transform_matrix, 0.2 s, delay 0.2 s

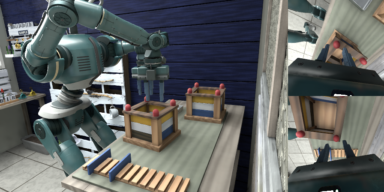R 481 -76 227, 0 0 -100, 98 22 0, 43. L 359 81 200, 0 1 -100, 97 23 1, 43. Base. Camera 820 -773 451, -47 84 -27, 88 47 -6
right matrix: -0.222 0.975 0.001 0.481 0.975 0.222 0.002 -0.076 0.001 0.001 -1.000 0.227; gripper: 0.043
left matrix: -0.234 0.972 0.005 0.359 0.972 0.234 0.007 0.081 0.005 0.006 -1.000 0.200; gripper: 0.043
base: 0.000 0.000 0.000

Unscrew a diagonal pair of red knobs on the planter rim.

right matrix: 0.303 0.953 0.003 0.481 0.953 -0.303 0.000 -0.075 0.001 0.002 -1.000 0.206
left matrix: -0.234 0.972 0.004 0.359 0.972 0.234 0.006 0.081 0.005 0.006 -1.000 0.200
